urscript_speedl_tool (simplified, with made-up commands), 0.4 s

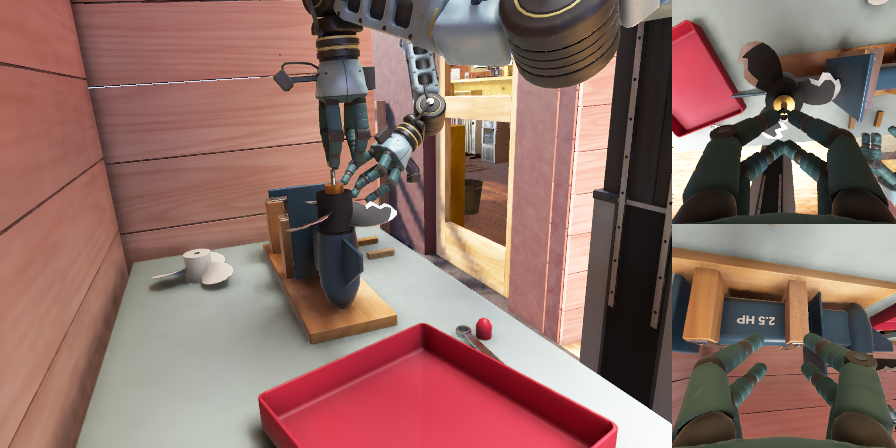R 31 195 890, -72 57 -40, 49 0 -87, 40, tips 19 -28 131, 19 28 131, -19 28 131, -19 -28 131. L 7 99 668, 0 100 0, -20 0 98, 6, tips 18 11 131, 19 -12 131, -19 -5 128, -19 5 128. Base. Camera 355, -2 29 96, 100 7 0

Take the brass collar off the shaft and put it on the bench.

right: speedl(in_tool([-0.032, 0.028, -0.002, -0.13, -0.01, -0.07]), a=5)
right: rq_move(162)
right: set_thumb([0.000, 0.000, 0.000])
right: set_index([0.000, 0.000, 0.000])
right: set_middle([0.000, 0.000, 0.000])
right: set_ring([0.000, 0.000, 0.000])
left: speedl(in_tool([0.000, 0.000, 0.000, 0.00, 0.00, 0.00]), a=5)
left: rq_move(255)
left: set_thumb([0.000, 0.000, 0.000])
left: set_index([0.000, 0.000, 0.000])
left: set_middle([0.000, 0.000, 0.000])
left: set_ring([0.000, 0.000, 0.000])
set_base([0.000, 0.000, 0.000])
